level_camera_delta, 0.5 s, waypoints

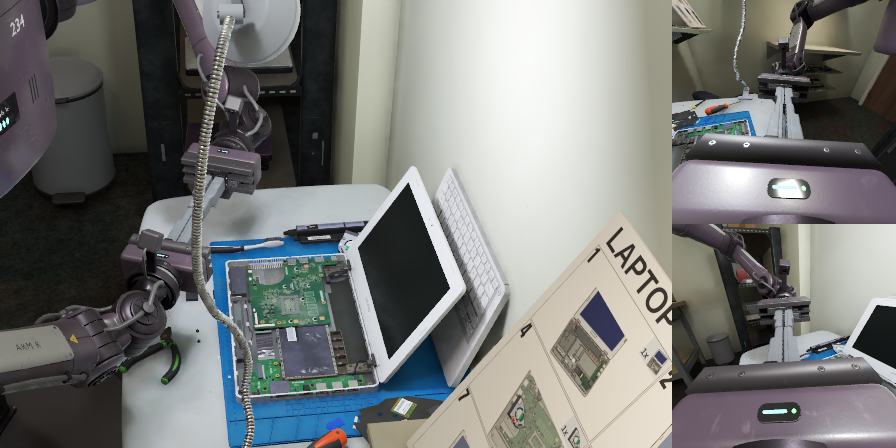R -175 734 1006, 24 -9 97, 97 0 -24, 1. L -169 731 1029, -24 9 -97, -97 0 24, 4. Base. Camera 916, 2 59 81, 100 -4 0

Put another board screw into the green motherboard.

R499500498500500500513 L500500502500500500501 B500500500
